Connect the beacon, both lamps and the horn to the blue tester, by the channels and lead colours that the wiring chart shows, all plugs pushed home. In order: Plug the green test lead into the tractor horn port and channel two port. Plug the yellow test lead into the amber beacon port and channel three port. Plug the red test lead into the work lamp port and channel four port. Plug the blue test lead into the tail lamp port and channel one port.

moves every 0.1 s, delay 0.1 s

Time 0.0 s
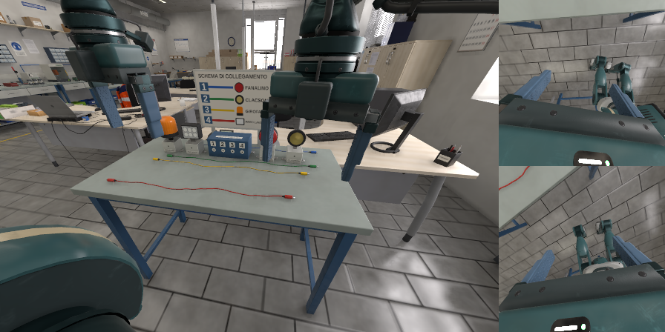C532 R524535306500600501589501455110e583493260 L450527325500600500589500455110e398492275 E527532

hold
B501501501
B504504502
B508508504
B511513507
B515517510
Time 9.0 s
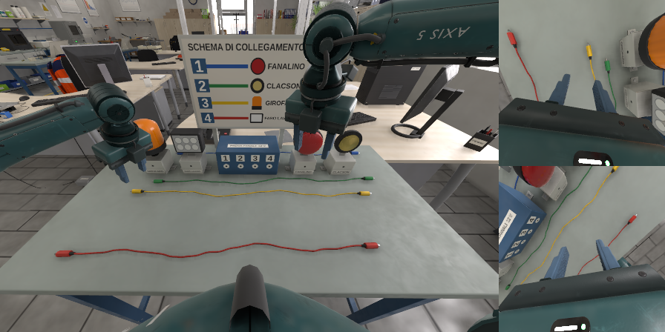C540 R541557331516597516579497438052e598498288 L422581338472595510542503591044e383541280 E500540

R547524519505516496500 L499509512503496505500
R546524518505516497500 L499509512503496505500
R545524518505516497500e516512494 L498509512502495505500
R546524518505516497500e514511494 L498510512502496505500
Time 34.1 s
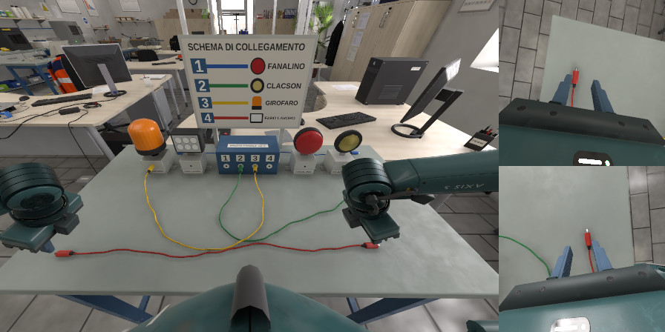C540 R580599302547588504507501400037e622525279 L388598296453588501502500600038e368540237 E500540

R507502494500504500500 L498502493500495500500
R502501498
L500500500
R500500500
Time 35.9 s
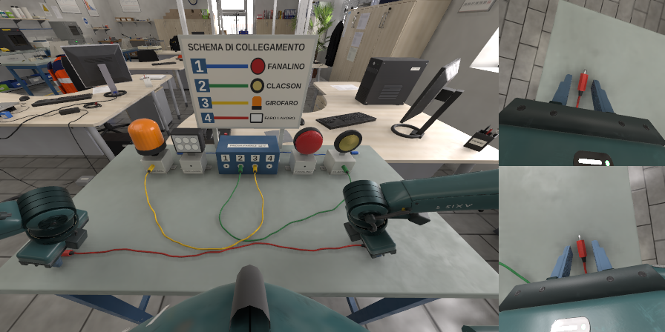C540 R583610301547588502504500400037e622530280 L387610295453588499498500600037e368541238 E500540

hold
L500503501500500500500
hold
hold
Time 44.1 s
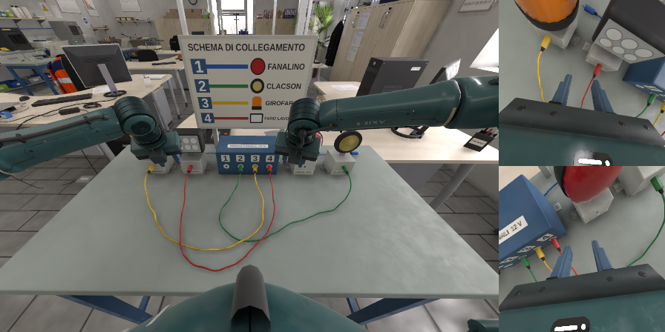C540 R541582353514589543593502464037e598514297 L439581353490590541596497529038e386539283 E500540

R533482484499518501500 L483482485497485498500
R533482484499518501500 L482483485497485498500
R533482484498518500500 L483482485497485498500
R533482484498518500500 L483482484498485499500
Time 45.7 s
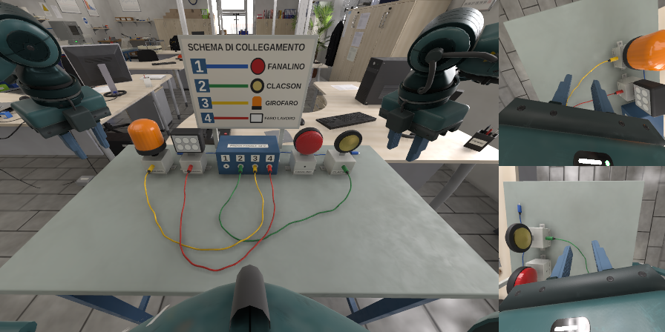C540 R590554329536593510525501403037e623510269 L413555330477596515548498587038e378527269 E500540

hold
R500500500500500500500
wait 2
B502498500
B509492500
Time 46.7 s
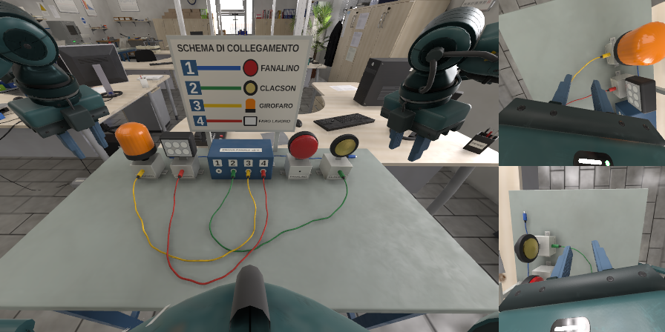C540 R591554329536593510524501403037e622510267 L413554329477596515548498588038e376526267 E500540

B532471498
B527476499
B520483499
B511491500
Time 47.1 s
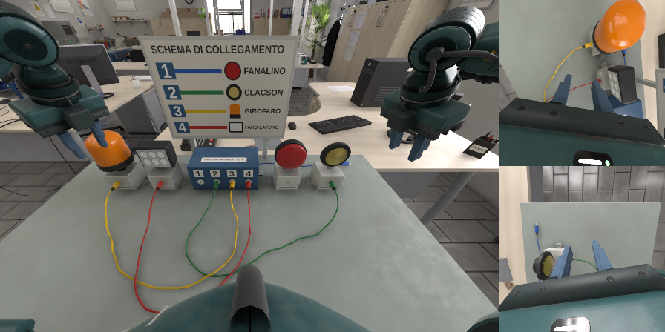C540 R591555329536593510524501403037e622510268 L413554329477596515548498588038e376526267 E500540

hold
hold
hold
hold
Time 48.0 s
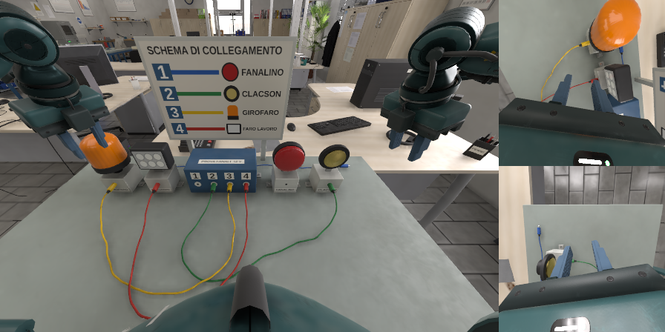C540 R591554329536593510524501403037e623510269 L413554329477596515548498588038e378526269 E500540

R506510528500505499500 L498500533501494500500e513491519
R508514538500507499500 L496500544501491500500e519487525
R509518545500507499500 L495501551502489500500e524490531
R510521548499507499500 L495504553502490500500e527493532
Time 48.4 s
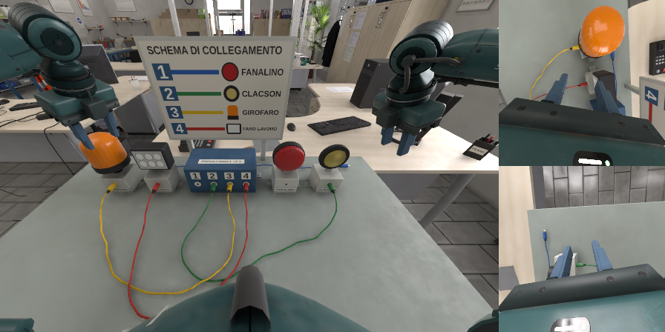C540 R594559342538592506515500401037e616510279 L412554345476596513538497593052e386522280 E500540

R510523549500507499500 L494509552502491500500
R509525548500507499500 L493513549502491500500
R508527544500505499500 L493520543502493500500
R507529541501504499500 L493526537501494500500
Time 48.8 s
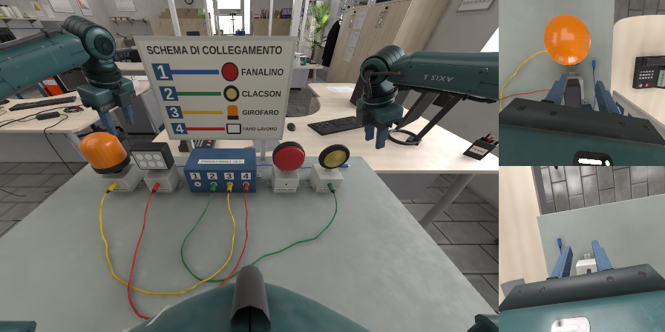C540 R597568360539592501506499400037e607514291 L410558364475596511526495597052e396522290 E500540

R506529535501503499500 L492530529501496500500
R504529530 L493533523501498500500
R502528524500501500500 L494535517
R501527519 L497536513
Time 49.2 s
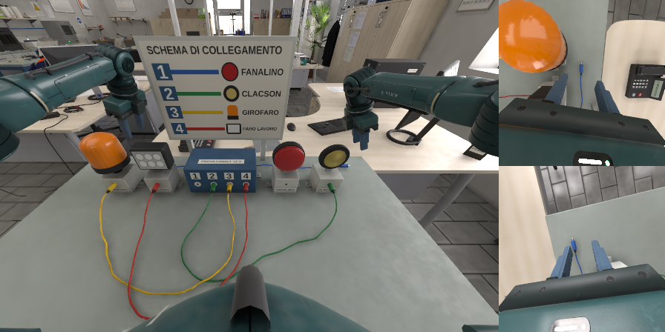C540 R600581376540592499501498400037e593524302 L407570378475596510519495598052e406527299 E500540

R500527514501500500500 L499538510
R499526509 L500538506500500501500
R498525505 L502537503500500502500
R498523503501499499500 L502536501
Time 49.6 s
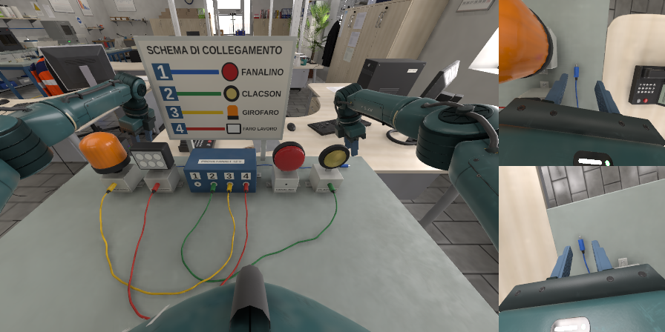C540 R600592382540592499500499400037e584533308 L406587382474596510519495598052e409535302 E500540

R498519501 L502530500
R498515500 L502523500
R499509500501500500500 L501514500501501501500
R500504501 L500506500
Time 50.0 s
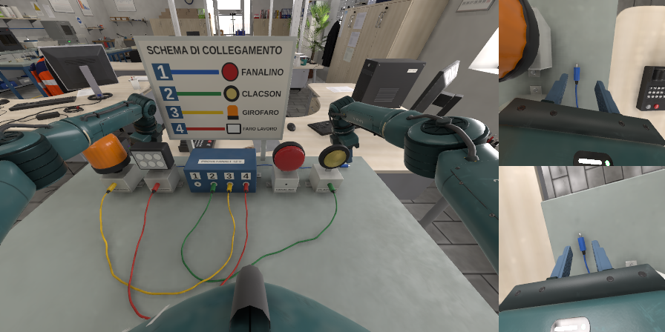C540 R599601382541591500501499400037e583538308 L407600383473596510519495598052e410542303 E500540

L500501500500500500500
hold
hold
hold
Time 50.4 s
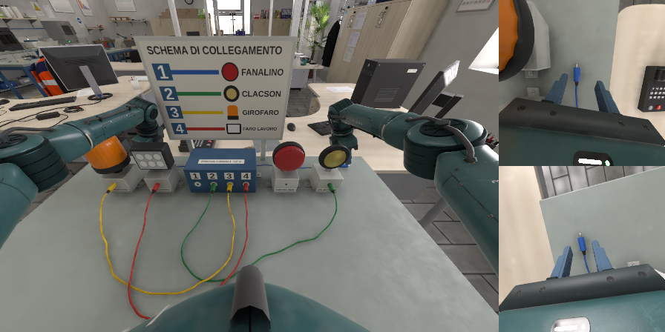C540 R599602382541591501501500400037e583539308 L407601383472596511520495598052e410543303 E500540

hold
hold
R499500500
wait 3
R501504500 L498504499500498502486
R502509500 L497509498501495504500
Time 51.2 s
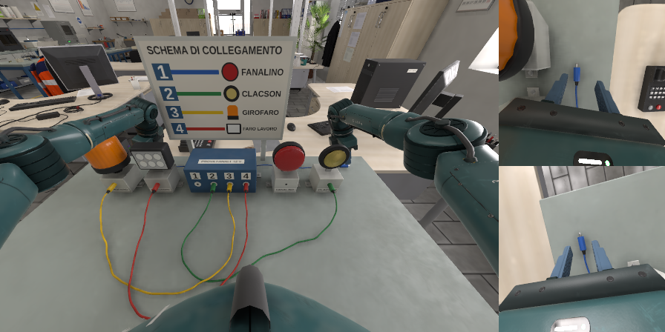C540 R599602382541591501501500400037e583538308 L407601383473596511520495598052e410543303 E500540

R503514500 L497515498501494505500e504503502
R503516500500499500500 L497517498500494504500
R502515501 L498515499500496503500
R501512500 L499512499500498501500
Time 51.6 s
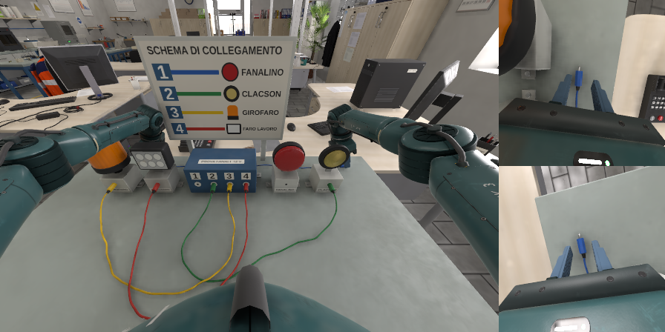C540 R600608382541591501502500400037e582543309 L406608382466594509511495599038e412545304 E500540

R499508500 L500508500
R500505500 L500505500
L500503500
hold
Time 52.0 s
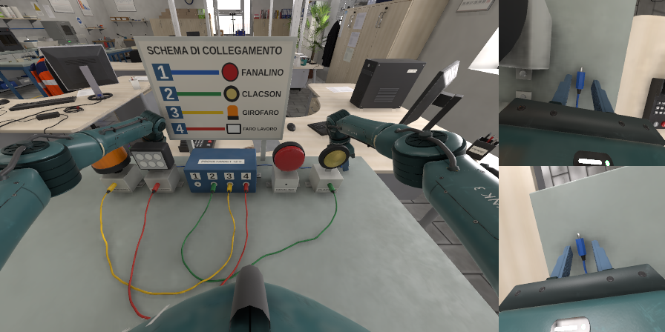C540 R600611383541591501502500400037e581544309 L406611382465593509510495599038e413546304 E500540

R500503500499500500463 L500502500500500500462
hold
hold
hold
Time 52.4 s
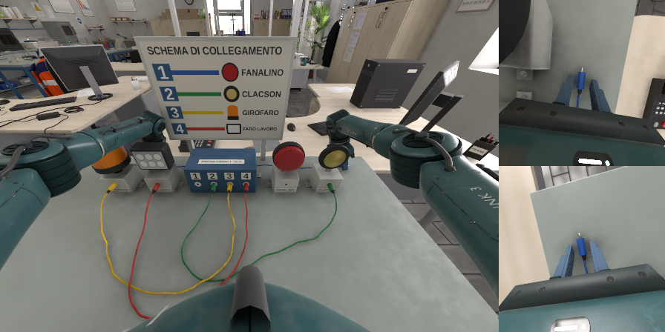C540 R600611383541591501502500400026e580545309 L406611382465593508510495599026e413546304 E500540

hold
hold
hold
hold
R501498499 L500498501
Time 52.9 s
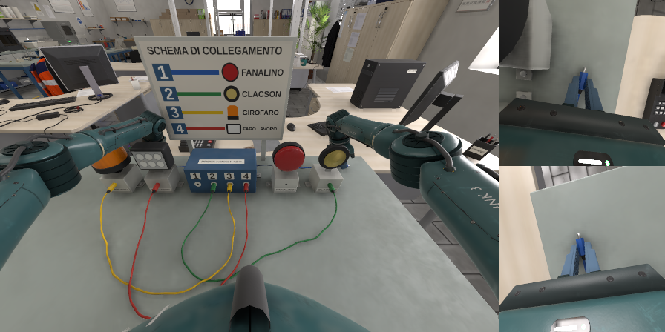C540 R600611383541591501502500400013e580545309 L406611382465593508510495599013e413546304 E500540

R501493499 L500492501
R500484500 L500483500
R500477499 L500475500
R500473500 L500469501501500499500
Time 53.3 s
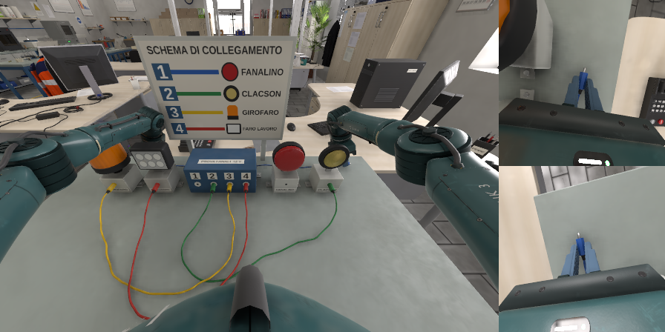C540 R600606383541591500502499400012e581542309 L406606382465593509511495599013e412545304 E500540

R500473500 L501465502502499497500
R499471499499501500500 L501463501502499497500
R499469497 L501462499501499497500
R498466495 L501460495e494478495
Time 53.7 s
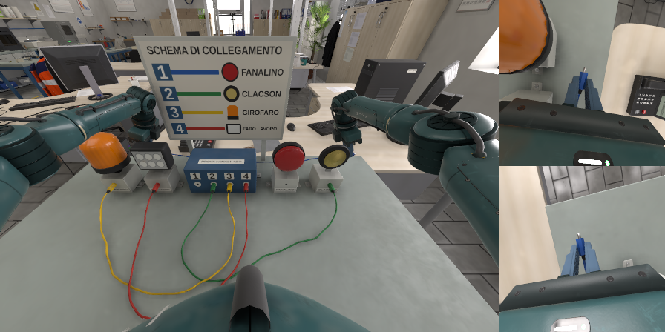C540 R600594382541591500501499400012e583536308 L406591382468594511510492599013e409538302 E500540

R499461491 L500458491500500498500
R498456486 L501457487499500499500
R498453482e518467485 L501458484498500501500
R498452477 L503457482498500503500
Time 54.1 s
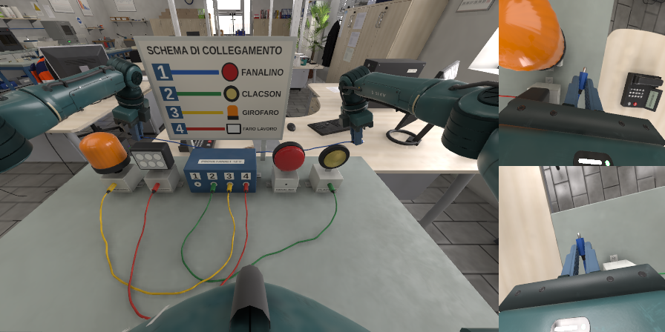C540 R599577378541591500501499400012e589525305 L406572378470595510509492599013e406530300 E500540

R499453472 L503457480498500504500
R499456467500499500500 L503458477
R498460463 L502462473499501502500e487482486
R498466459 L501468466e481481479
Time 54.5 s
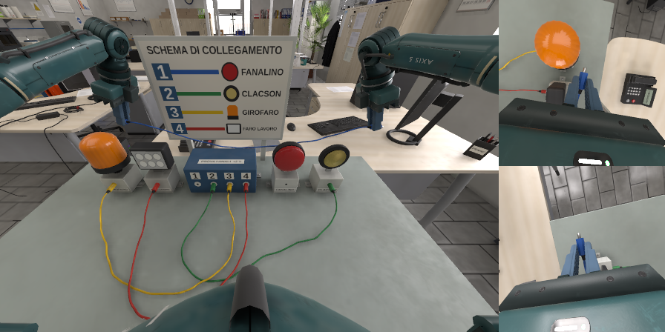C540 R598557365541591501502500400012e599511295 L407554368466594509510494599013e402522296 E500540

R499473456 L501475458e476479471
R500482454 L501485451e473480465
R500488454 L501492448e473483461
R498495460499498500500 L502500452499501499500e477488463
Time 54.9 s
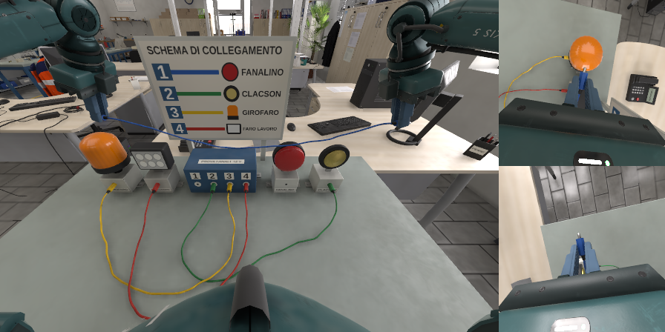C540 R598546346541591501502500400012e611505282 L408545350464593509511494599013e392513284 E500540

R494500468499495500500e515497478 L505505459499504499500e481492468
R488506479499491500500e508494484 L510509472499509500500e487499479
R483510489499487501500e504497491 L513512485499513500500e492503490
R480515496499483501500e503502497 L516516495499516500500
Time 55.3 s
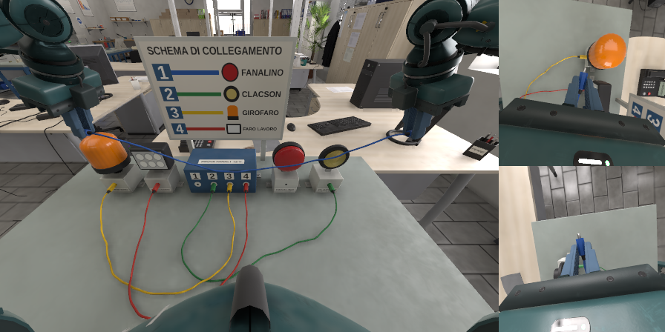C540 R595547334541591505513500401012e618504272 L411547334465593512521495598013e384510270 E500540

R479516500500481500500e502503500 L518517499499517500500
R478517501500481500500 L518517500499518500500
R477518501500481501500 L518517500499518500500
R477519501500481501500 L519518500500518500500
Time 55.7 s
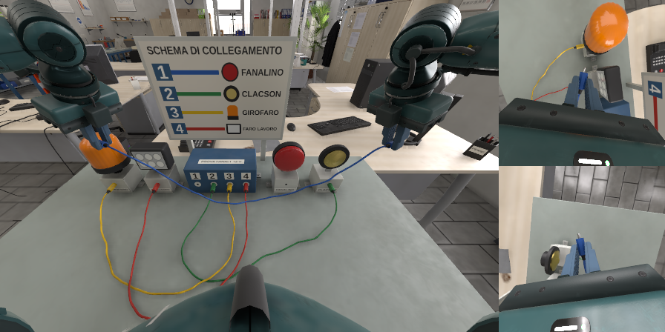C540 R585554334538591516540499408012e619505272 L418554333469593520545496589013e383512269 E500540

R478519500500481500500 L519519500500518500500
R478520500500481500500 L518520500499518501500
R477521501500481501500 L518520500499518501500
R477521501500481501500 L519521500500518500500
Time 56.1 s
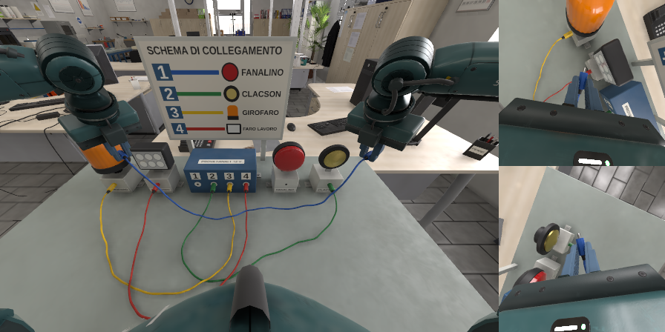C540 R575562334532591526564499423012e618507274 L426562333474593526568498574013e382515271 E500540

R477522500500481500500 L519521499500518500500
R476523499500481500500 L518522499499518500500
R476523500500481501500 L518523500499518500500
R477524500500481501500 L519524500500518500500
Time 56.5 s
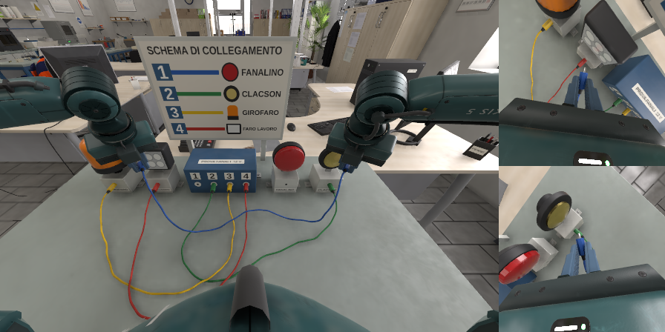C540 R565572334523591534583499445012e617510278 L434572333482593532585498553013e382518272 E500540

R477525500500481500500 L519525499500518500500
R477526499500481500500 L519526499499518501500
R477526500500481501500 L519526499499518501500
R477526499500481501500 L519526499500518500500
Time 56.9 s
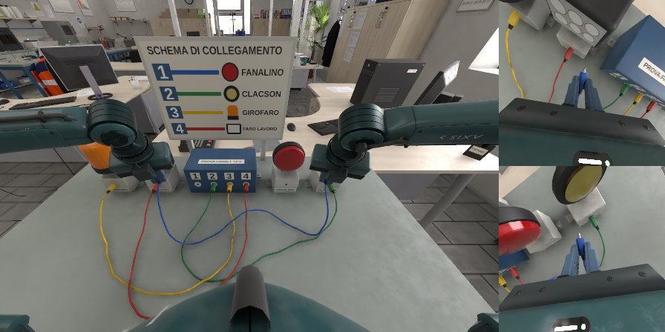C540 R555583333512591539596499471012e616514283 L443583332490593535596500528013e383522276 E500540

R478525499500482500500 L517525499500517500500
R481522499500485500500 L514522499499514500500e504504507
R485517500500488500500 L511517499500511500500
R491510500500493500500 L507510499500507500500
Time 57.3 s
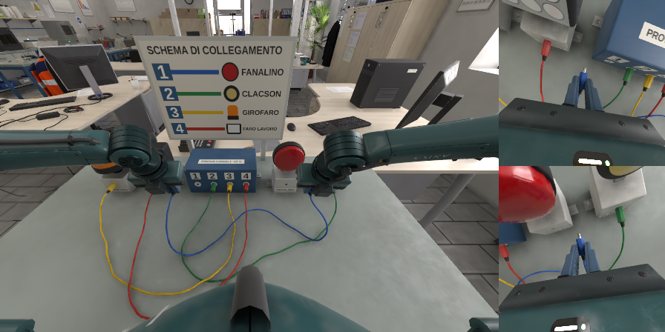C540 R546593333502591540600499495012e613518288 L450593332498594535600500505013e385525279 E500540

R496505500500497500500 L503505499
hold
R501500500500500501500 L500500500500500500500
hold
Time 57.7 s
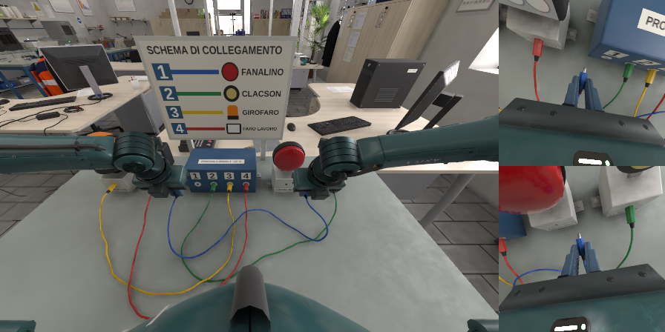C540 R544595333500591540600499500012e611520289 L451595331500594535600500501013e385526280 E500540

hold
R494501501e493496505 L506501501
R487503502 L512503503
R481504504 L518506505
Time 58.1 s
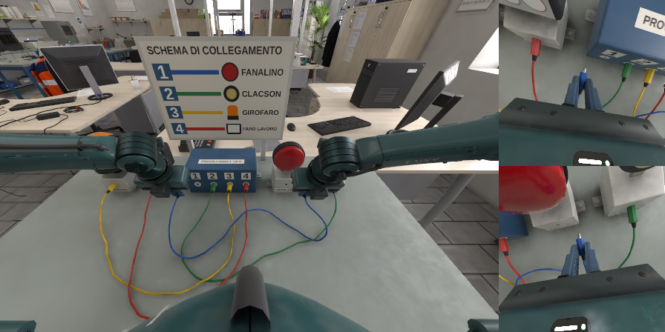C540 R542596333500591540600500500012e611519290 L453595332500594535600500500013e386526281 E500540

R478506505 L521508506
R481509508 L518510508
R488511511 L511511510
R494508512 L506508512
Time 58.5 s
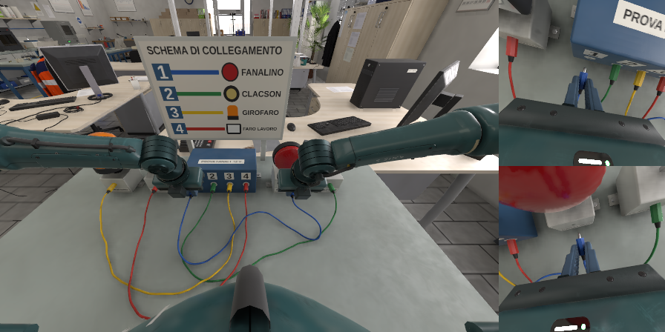C540 R534599336500592540600500500012e603520296 L460599335500594535600500501013e392526289 E500540

R498504511 L503504511
R499501511 L501501511
R499500510 L500500510
R500499510 L500499511
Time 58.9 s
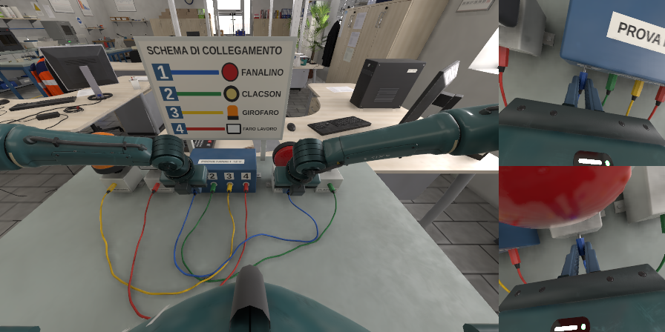C540 R533601341500592540600500500013e600522298 L461601339500594535600500501013e395528292 E500540

R500498513 L500499513501501500500
R500498514502500500500 L500499514
R500499514 L500500514
R500499511
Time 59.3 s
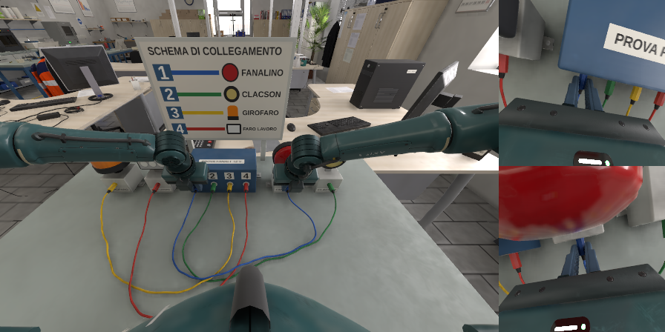C540 R533601343500592538600500500012e599523300 L461601342500594533600500500013e396528293 E500540

L500499511
hold
hold
R500499505 L501499505e500496499
R500500499 L501499500
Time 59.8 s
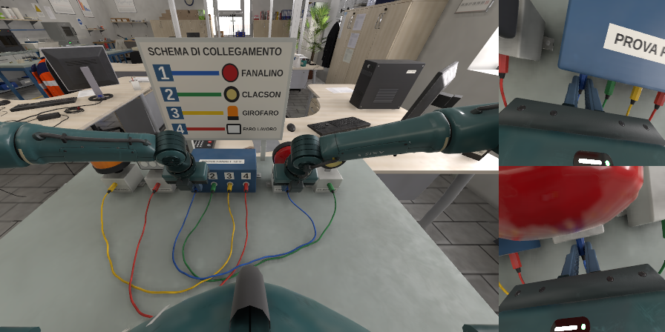C540 R533601343500592539600500500012e599523300 L461601342500594533600500500013e396528293 E500540

R500500498 L501499499
hold
hold
R500499499500500500511 L500499499500500500511
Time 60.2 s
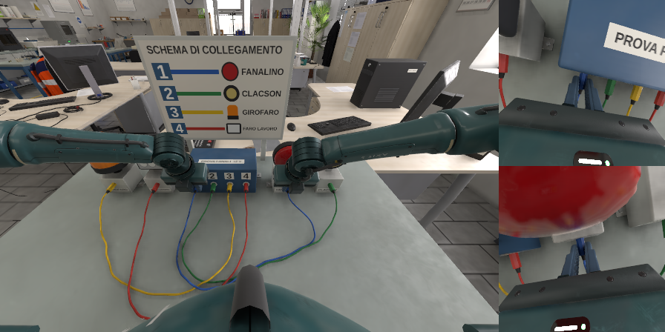C540 R533601342500591541600500500012e600522299 L461601341500594535600500500013e396527292 E500540

hold
hold
L500500500
R500498499500500500514 L500498499500500500514
